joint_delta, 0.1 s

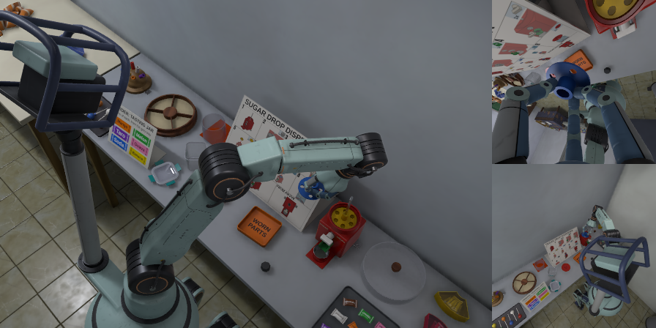R joints 33 20 72 21 100 119, 416 -172 278, -15 41 -90, -89 -45 -6, 16, tips 0 -37 148, 6 3 145, -4 2 144. Torso joints 180. Base. Camera -220 -511 1324, 44 41 -80, 69 -72 1

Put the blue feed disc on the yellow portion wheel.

R551558377546533612485t500527490i489482487m509482489
